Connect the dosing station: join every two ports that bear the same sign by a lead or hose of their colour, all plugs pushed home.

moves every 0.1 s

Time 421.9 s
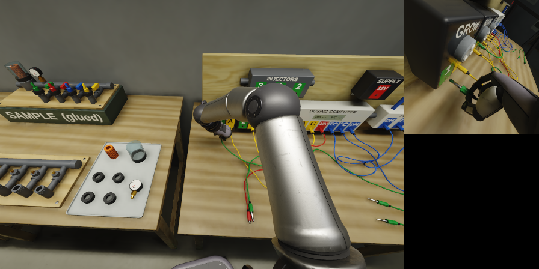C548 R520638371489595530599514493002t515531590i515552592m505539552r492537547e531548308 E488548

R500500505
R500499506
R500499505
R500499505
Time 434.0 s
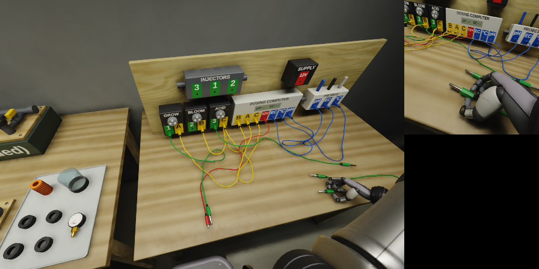C548 R619652313439579497495500600008t514525591i515554592m505537562r492534556e598568278 E488548

R499499500t501502500i501495500
Ri500495500
Rt500502500i500499500
Rt500501499i500498499
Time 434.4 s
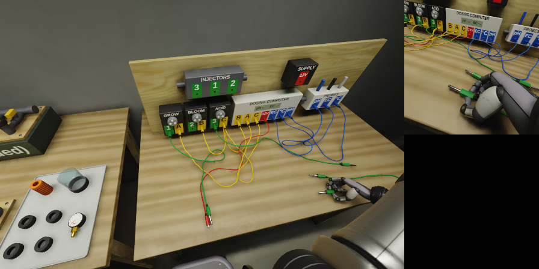C548 R619652313439579497495500600005t515526591i515550592m505537562r492534555e598568278 E488548

Rt500505497i501494497m500500498r500500498
Rt501509496i502490495m500500497
Rt501509496i502490495r500500497
Rt501509496i502490495m500500497
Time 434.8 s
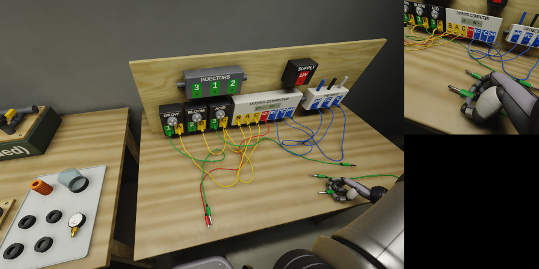C548 R619652313439579497495500600003t515527590i516548591m505537559r492534553e598568278 E488548

Rt501510496r500500498
R499497500m500500497r500500498
R499495500t501510495r500500498
R499493500
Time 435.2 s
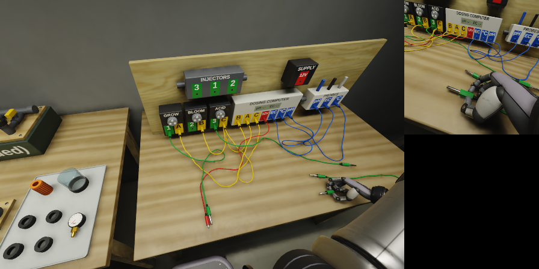C548 R619651313439579497495500600003t514527591i517548592m505537556r492534551e598567278 E488548

R499492500m500500498r500500498
hold
hold
Rm500501498r500501498
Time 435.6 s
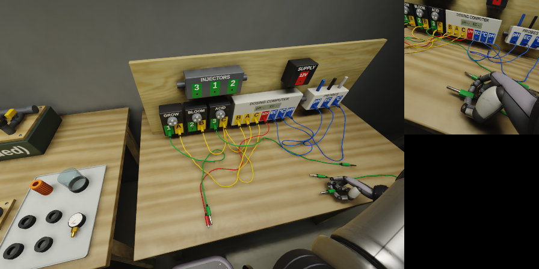C548 R619649313439579497495500600003t514527591i517548592m505537554r492534548e597566279 E488548

hold
hold
R499489500t502516491i502485489r500501500
R499478499t503523485i503479483m500500501
R499467500500500502500t503524484i504478482
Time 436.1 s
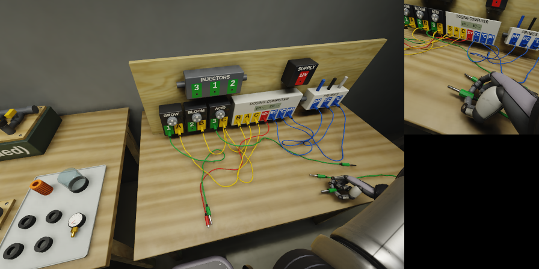C548 R619648313438579497495500600003t514527591i516548592m505538553r492535547e596564280 E488548

R499460499500500505500t503521487i504480485m500500499r500501499
R499451500500500509500t502517491i503483489e494480500
R498444501500500511500t501512494i502487492e494479499
R491440506500500513500t502513493i503486491e491476500
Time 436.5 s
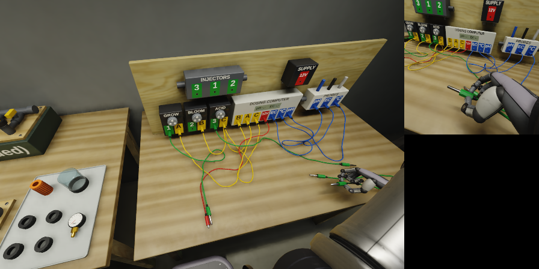C548 R619632313432574497495499600003t514527591i516548593m505538552r492537546e594557281 E488548

R482443512500500513500t502516491i502484489e487474504
R468452522500500513500t502518489i503482487e481472508
R458462530500500512500t503520487i505480485
R450471535501502511500t503520488i504481485
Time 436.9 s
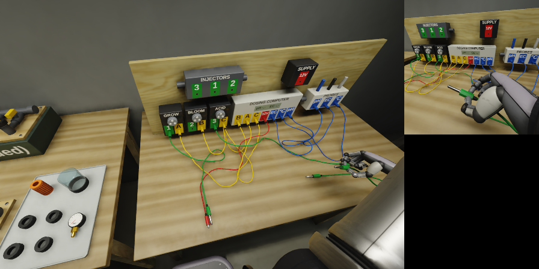C548 R612616318423564497496499600003t514527591i516548592m506538552r492537546e588548283 E488548

R446476536502503510500t502515491i503484489
R443481536503506510500t501512494i503487492
R441485534504508510500
R440489532505511510500e476475501
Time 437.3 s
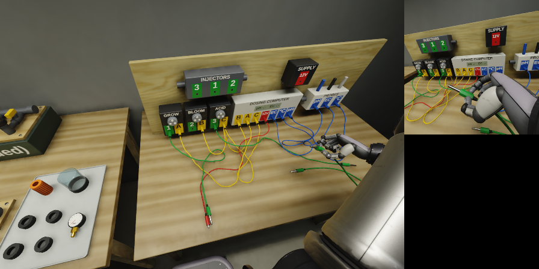C548 R592607331415553504502496600003t514527591i515548592m506538552r492537546e578538287 E488548

R439492531506513509500e478476498
R437496529507516507500t501514493i503486491
R436500527508518506500t502516491i504484489
R434504524508521505500t502518490i504482487m500500501
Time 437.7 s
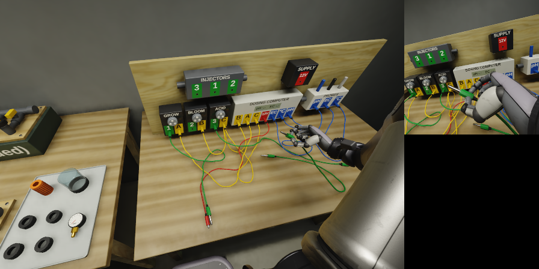C548 R571605342413544523520489597003t514527591i515548592m506538552r492537546e570531286 E488548

R434506522507523503500t503520488i505480485
R433510519506526501500t503523485i505479482
R432513516504528499500t503524483i506477480e477499513
R432516513502530498500t503523485i506478482e468505522
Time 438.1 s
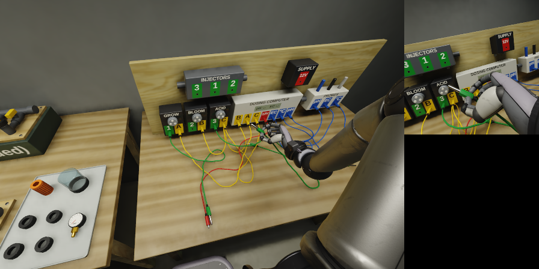C548 R551608350420539546543483589003t514527591i515548592m505538553r492537546e565528287 E488548

R433519510499531496500t502521487i505480484m500500499e456509529
R435521506495532495500t501517491i504483488
R438522502492533495500t501512494i503487491
R442522498488532496500t501513493i503486490
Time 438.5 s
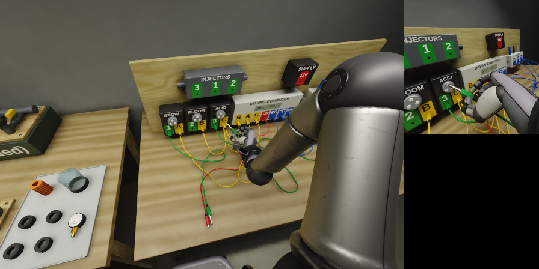C548 R528615354447544572574481565003t514527591i515548593m506538552r492537546e549531296 E488548

R445522495486532498500t502516491i504484488
R449521492483530500500t502518489i504482486
R452520490480528502500t502520487i504480484
R456519488478526504500t503522486i505479482
